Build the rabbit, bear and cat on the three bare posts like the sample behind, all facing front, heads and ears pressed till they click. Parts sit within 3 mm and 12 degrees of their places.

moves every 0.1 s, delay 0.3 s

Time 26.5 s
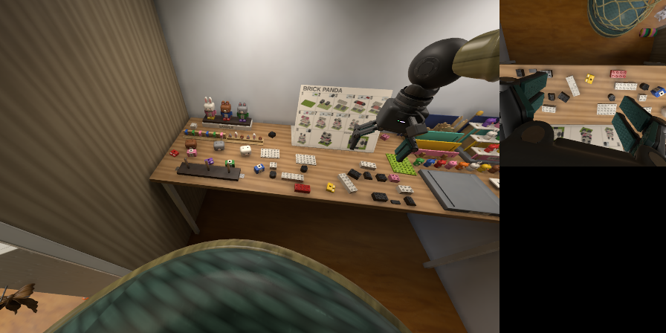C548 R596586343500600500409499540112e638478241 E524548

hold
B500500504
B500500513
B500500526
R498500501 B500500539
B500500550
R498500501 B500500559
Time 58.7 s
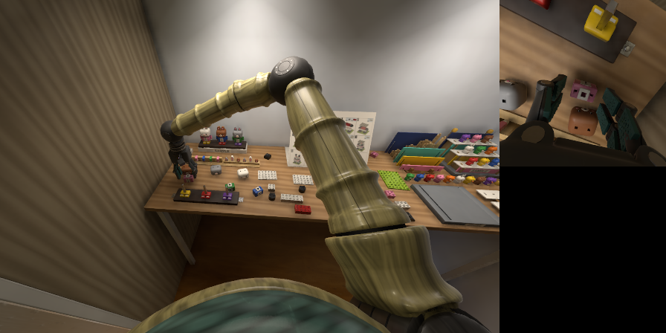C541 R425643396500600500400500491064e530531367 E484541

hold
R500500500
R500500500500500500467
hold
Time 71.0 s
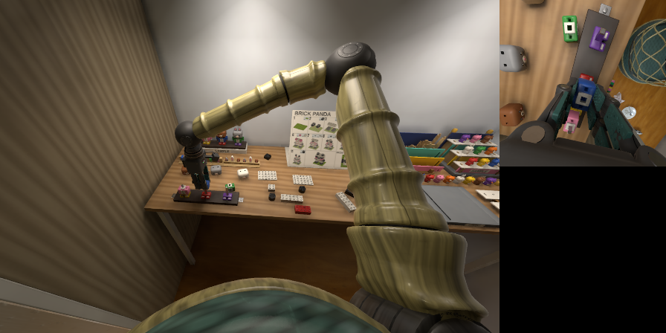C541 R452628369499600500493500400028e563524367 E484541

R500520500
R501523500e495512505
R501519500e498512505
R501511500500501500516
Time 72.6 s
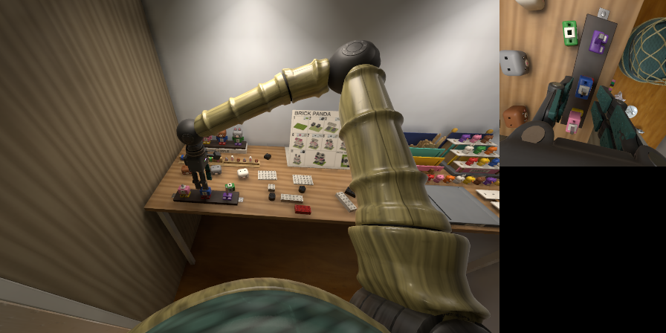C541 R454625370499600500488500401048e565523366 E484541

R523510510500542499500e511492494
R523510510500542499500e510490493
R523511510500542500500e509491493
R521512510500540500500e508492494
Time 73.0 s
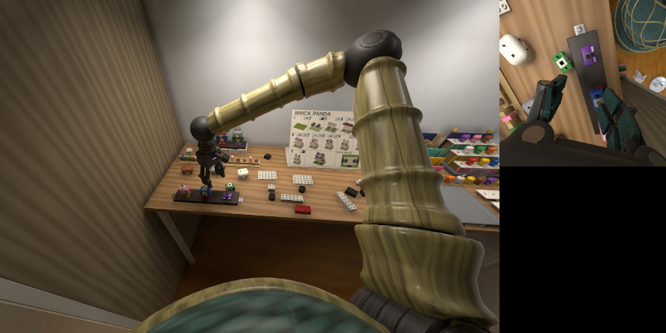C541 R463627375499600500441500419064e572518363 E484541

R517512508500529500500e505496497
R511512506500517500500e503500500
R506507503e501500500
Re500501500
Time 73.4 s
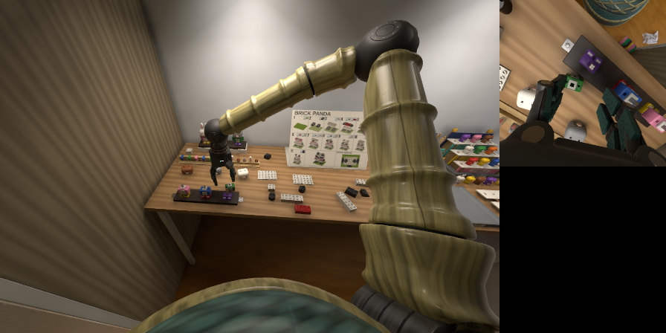C541 R474632380500600500403500474064e576514360 E484541

R500500499501500499500
hold
R499500500500500500500
R500500500
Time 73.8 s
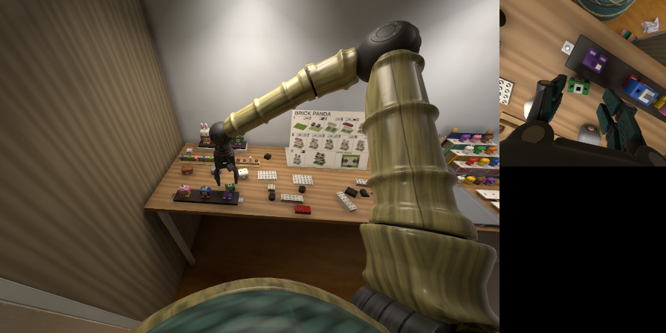C541 R476635381500600500401500484064e578514360 E484541

R502505501500497500500
R503512502500494500500
R503519502500493500500e501513507
R504523502500494500500e500515508
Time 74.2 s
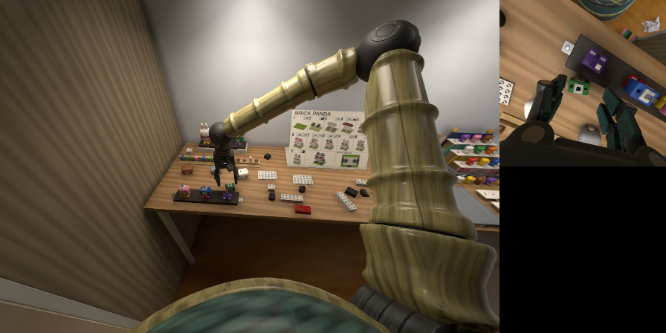C541 R476635381500600500401500484064e577514360 E484541

R503518501e499511506
R501511500500499500467
hold
R500501500
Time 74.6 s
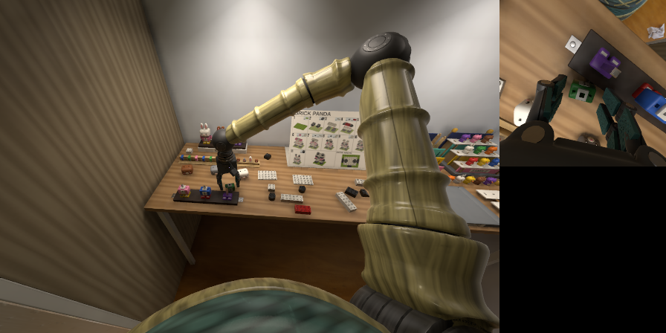C541 R478644382500600500403500475064e577519363 E484541

hold
R500499500
R500492500
R500483499500501500500
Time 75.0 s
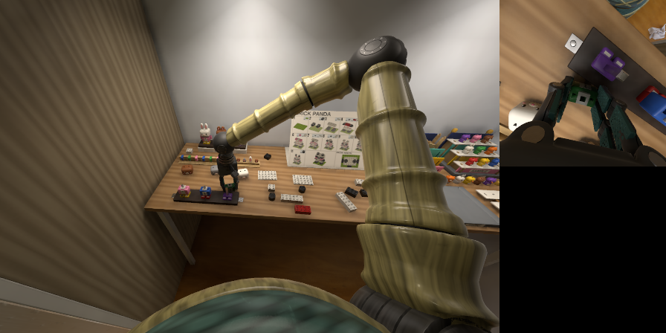C541 R478645382500600500403500474043e577521364 E484541

R499468495500506500500e508483489
R498456490500513500500e509475484
R498452482500519500500e507469480
R498458476500521500500e504469480
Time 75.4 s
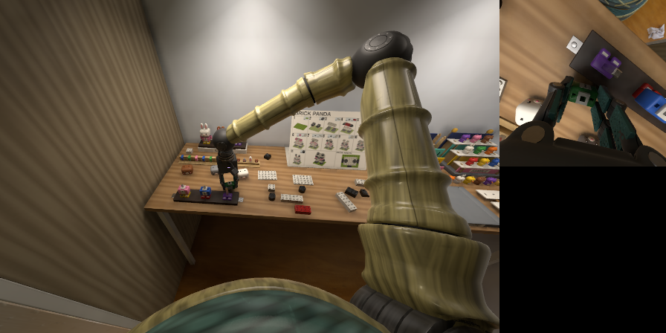C541 R478642382500600500403500475043e578519362 E484541

R497473480500516500500
R498489487499508499500
R499499494
hold
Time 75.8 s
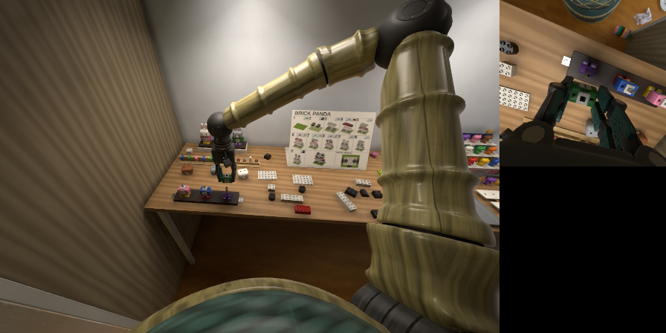C541 R477622374499600501400499503043e581506354 E484541

hold
hold
hold
hold
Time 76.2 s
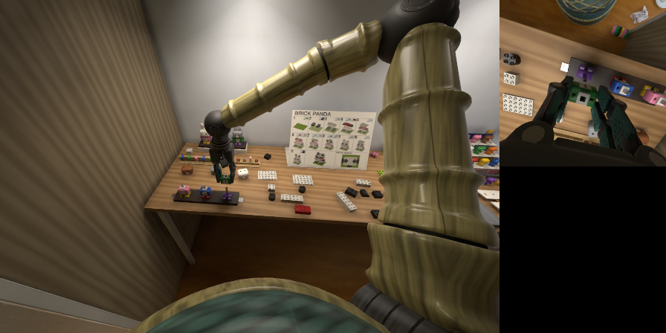C541 R477620371500600500400500507043e580503352 E484541

R499499500
hold
hold
R499500499
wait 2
R500504495500500501500
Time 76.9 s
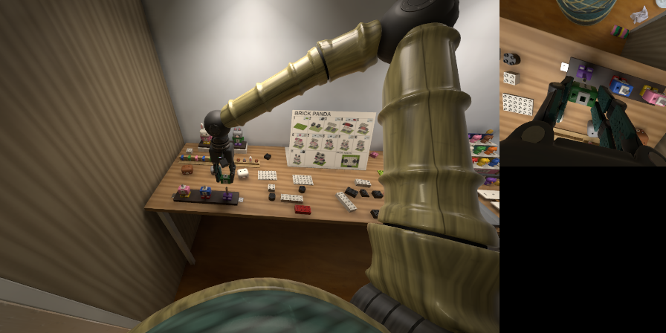C541 R477620371500600500400500507043e580503352 E484541

R500507491
R500510491
R500510494e498504503
R500510497
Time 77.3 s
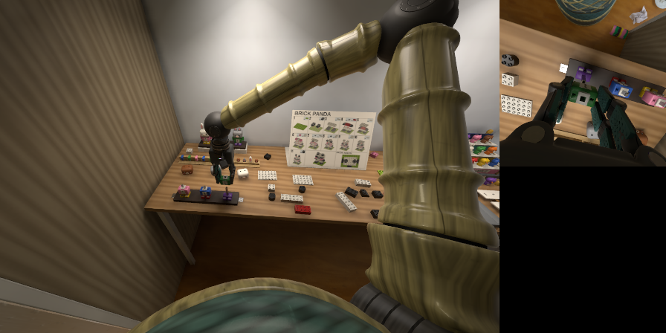C541 R477622370500600500400500507043e580503353 E484541

R500507499
R500504500
R499501500
hold
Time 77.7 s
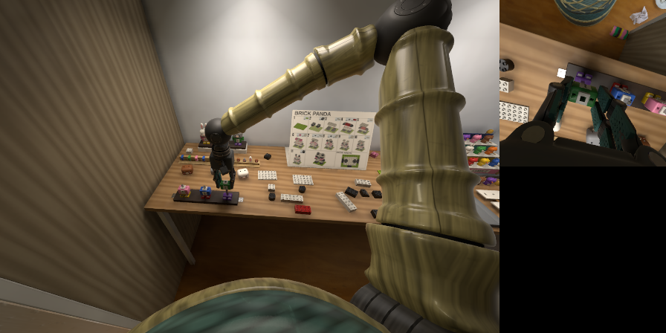C541 R477626368500600500400500507043e579504353 E484541

hold
R499505499
R499512499
R499520500e493510508
R499523500e493512509
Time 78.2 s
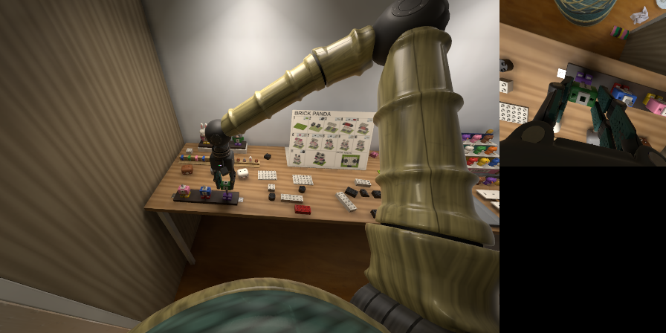C541 R477626368500600500400500507043e578505354 E484541

R499520500e494509507
R499512500500500501517e496505504
Re498503502
hold
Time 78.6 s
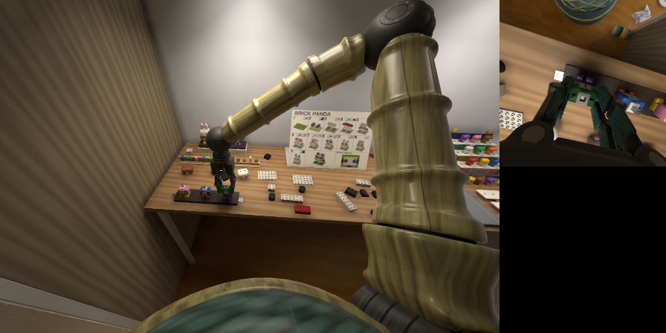C541 R477634368500600500400500507043e575508356 E484541

R499500500
R500499500
R501492500
R499484501500500500468
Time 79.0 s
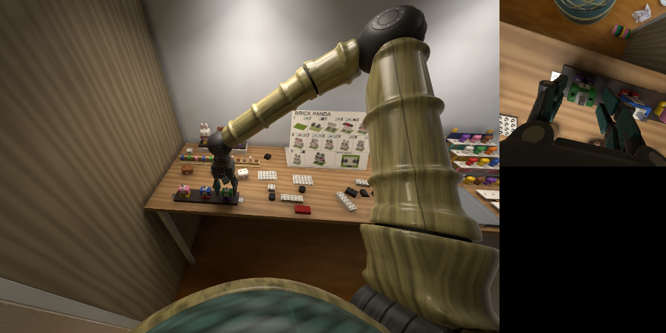C541 R477637368499600500400499507060e575509358 E484541

R492477509500497500500e502496497
R485475518500492499500e498501501
R479483526500479499500e493511508
R476494528500467500500e489521514
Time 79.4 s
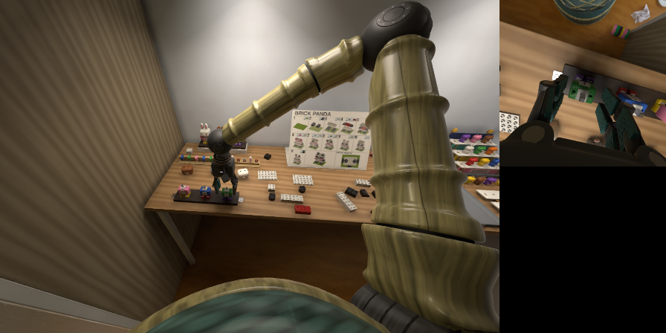C541 R476634368499600500400499507058e576507356 E484541

R477501527500461500500e489525517
R479502525500459500500e489525516
R480502524500458500500e489524514
R480503524501458500500e488523513
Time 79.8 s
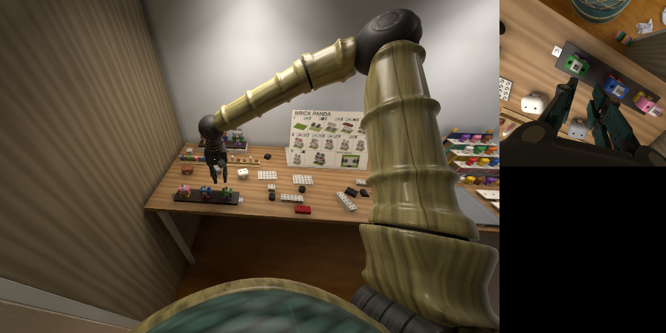C541 R468626378500600499403500478028e573511359 E484541

R480503524501458500500e487522512
R480502524500459500500e486522511
R480502524500459501500e485522510
R480503523500459501500e485521509
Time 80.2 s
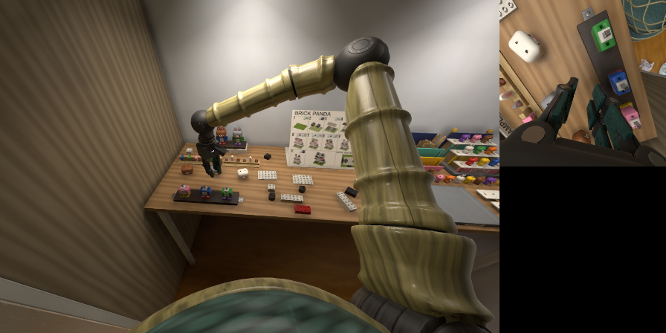C541 R459627389500600499434500425028e568522366 E484541

R480503523501458500500e483521509
R480502524501458500500e482520508
R480502523500459500500e481520507
R481503523500459500500e481520506
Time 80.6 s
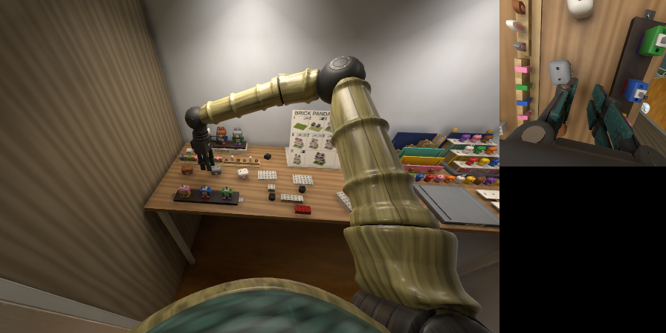C541 R452628398500600499482499402028e561532370 E484541

R480503523500458501500e480519505
R480502524501458501500e480517504
R480502524501458500500e478517503
R480503524501459500500e475519503
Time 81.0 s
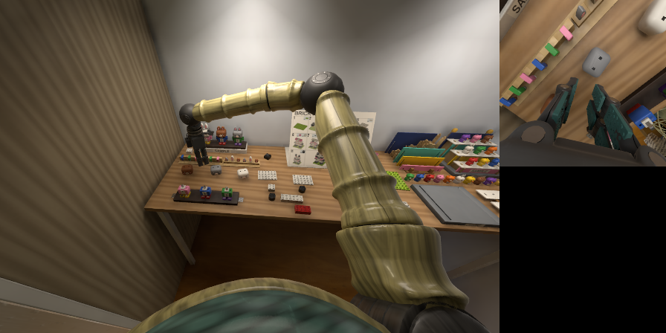C541 R442630409501600499550499414028e553541373 E484541

R477505526500461500500e472520501
R476507527500466500500e467520500
R481507522501478500500e473515499
R487507515501491501500
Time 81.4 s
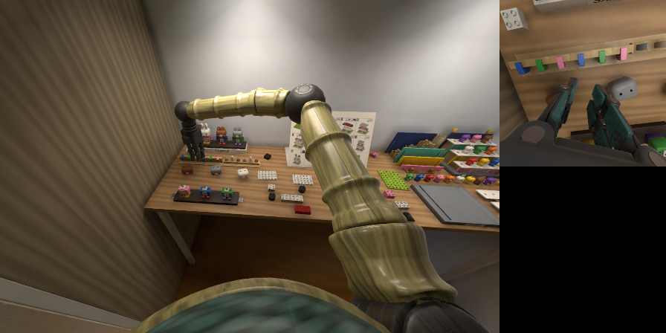C541 R435631419500600500588499453028e543549375 E484541

R494503507501498501500
R498501502
R499499500501500500500
hold
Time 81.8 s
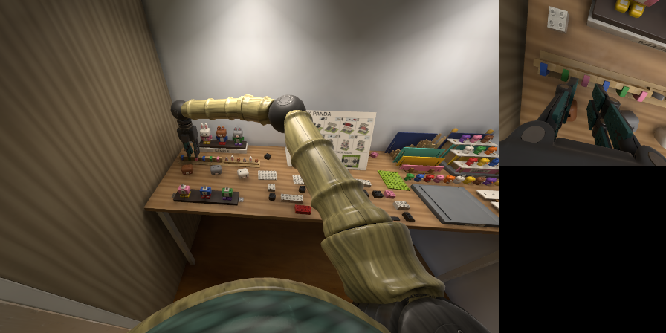C541 R426634429501600499600499492028e531557375 E484541

hold
hold
R501500500
R502500500
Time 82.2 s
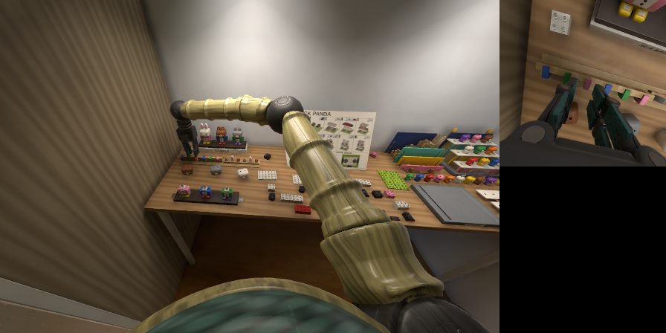C541 R425634430500600500600500493028e530557375 E484541

hold
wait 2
R501507499
R503515499
R503517499
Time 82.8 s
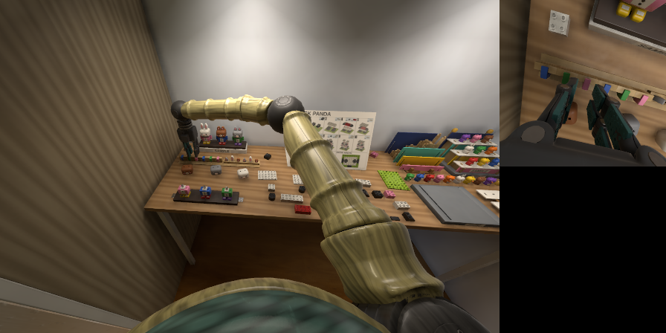C541 R426634430500600500600500493028e531557375 E484541

R502512499500500500472
R500506499
R500502500
hold
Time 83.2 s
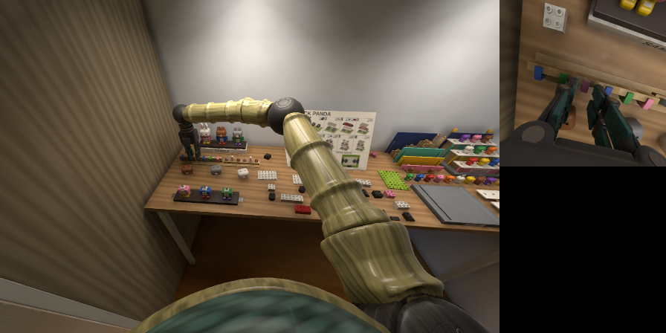C541 R426639430500600500600500493028e531558375 E484541

R500499500
R500494500
R500487500e502496500
R500474498e503489499
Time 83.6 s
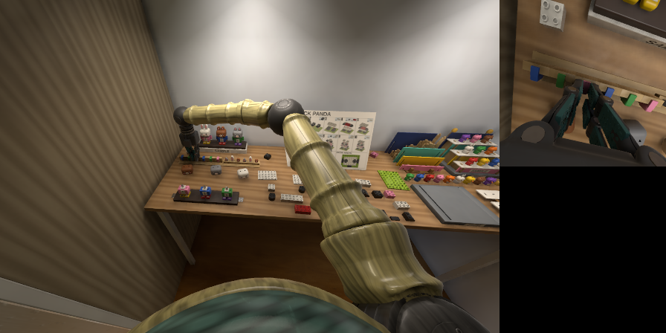C541 R427641430500600500600500493012e531559375 E484541

R499464495500501500500e504481497
R498458487500506500500e504477497
R498473488500506500500
hold
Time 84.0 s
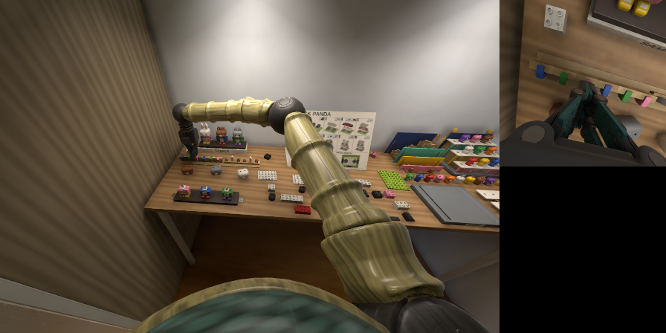C541 R427637430500600500600500493000e532557375 E484541

R500502500
hold
hold
R500509503500498500528
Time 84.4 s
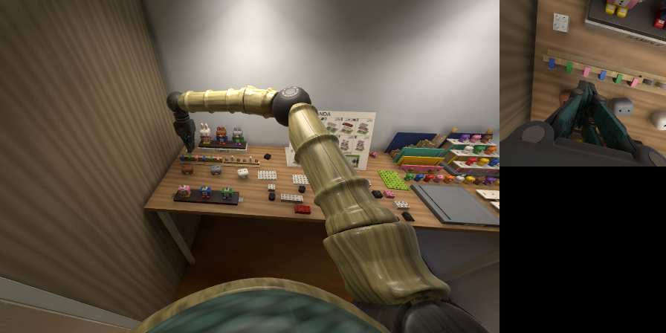C541 R426624426500600501599500487000e534550374 E484541

R499521507500497500500
R499526509500496500500
R499522508500496500500
R500512504
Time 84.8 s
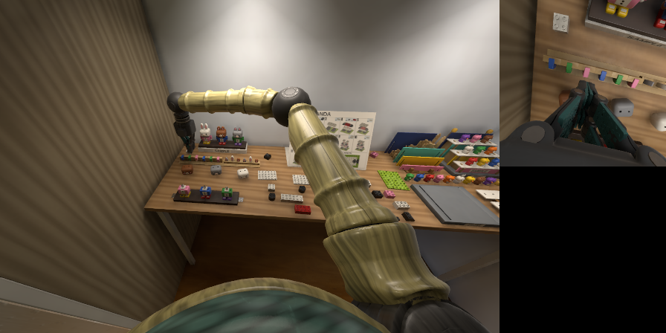C541 R426625427500600500599500488004e534551374 E484541

R500504501500499500500
Re501504501
hold
hold
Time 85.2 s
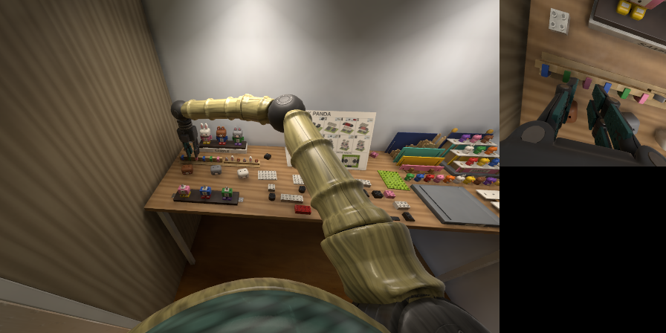C541 R426634429500600500600500493028e531556375 E484541

R502507500503500500500
R503513500505500499500
R503514500
R501511499501500500472
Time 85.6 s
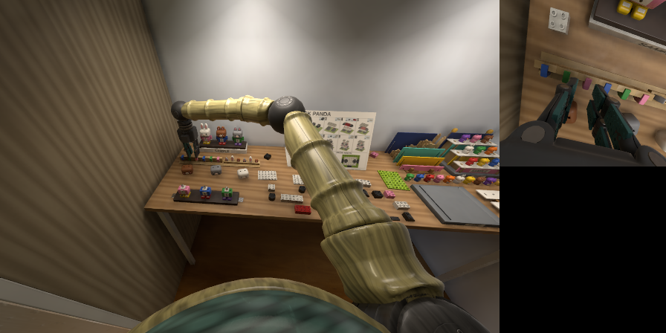C541 R426635429500600500600500493028e532557375 E484541

R501506499
hold
hold
R499499500
